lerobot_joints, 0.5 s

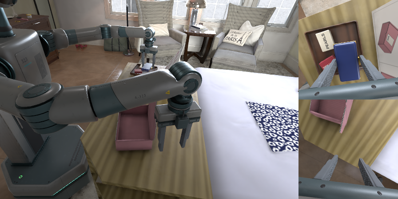R joints 99 35 -89 50 92 -99 -86, 761 -392 181, 0 0 -100, 98 21 0, 68. L joints 87 50 -83 69 86 -94 88, 695 486 68, 0 0 -100, 94 -34 0, 74. Torso joints 446. Base. Camera 657 -763 641, 4 81 -59, 100 -2 4
{"right_j1.pos": 99.4, "right_j2.pos": 34.9, "right_j3.pos": -89.4, "right_j4.pos": 50.0, "right_j5.pos": 92.5, "right_j6.pos": -99.4, "right_j7.pos": -86.4, "right_grip.pos": 53, "left_j1.pos": 87.5, "left_j2.pos": 50.4, "left_j3.pos": -83.1, "left_j4.pos": 68.6, "left_j5.pos": 86.0, "left_j6.pos": -94.2, "left_j7.pos": 87.9, "left_grip.pos": 58, "t1.pos": 446.1, "forward.pos": 0.0, "left.pos": 0.0, "turn_left.pos": 0.0}

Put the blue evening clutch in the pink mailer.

{"right_j1.pos": 99.6, "right_j2.pos": 34.7, "right_j3.pos": -89.4, "right_j4.pos": 49.8, "right_j5.pos": 92.5, "right_j6.pos": -99.6, "right_j7.pos": -86.5, "right_grip.pos": 53, "left_j1.pos": 91.2, "left_j2.pos": 46.7, "left_j3.pos": -83.8, "left_j4.pos": 83.8, "left_j5.pos": 89.9, "left_j6.pos": -97.6, "left_j7.pos": 95.2, "left_grip.pos": 54, "t1.pos": 443.2, "forward.pos": 0.0, "left.pos": 0.2, "turn_left.pos": 0.0}
